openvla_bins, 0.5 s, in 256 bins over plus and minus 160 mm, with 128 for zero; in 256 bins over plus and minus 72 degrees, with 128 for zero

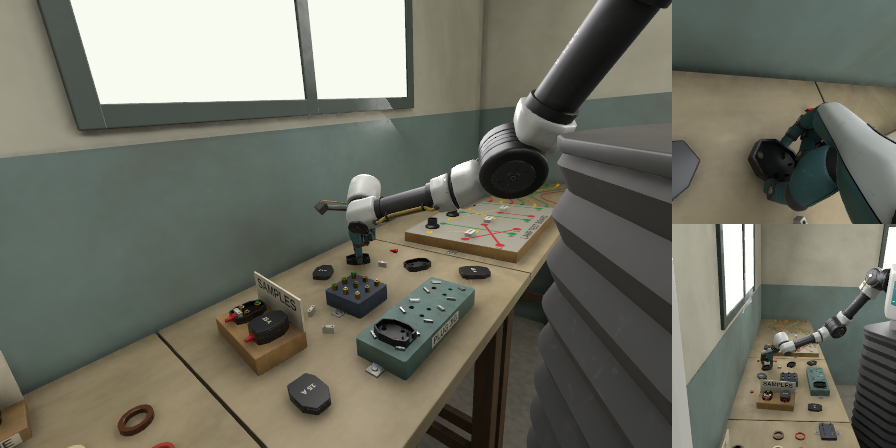R 62 87 898, 9 95 30, -5 -30 95, 27, tips 15 18 124, 15 75 125, 6 44 71, -10 40 63, -21 39 57. Base. Camera 375, -9 -95 -30

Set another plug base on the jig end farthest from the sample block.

114 108 86 129 142 132 32 128 130 128 128 126 127 128 128 124 128 128 125 128 128 127 128 128 128
